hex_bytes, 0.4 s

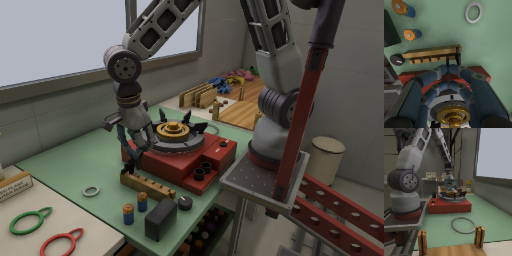R -128 371 615, 9 99 14, -82 0 57, 0, tips 19 -8 146, 18 9 147, -18 8 146, -18 -8 146. Base. Camera 486, 3 43 90, 100 -6 0

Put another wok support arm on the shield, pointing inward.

68B74E6718EE807DD5FFF800800800800800800800800800800800800800800800
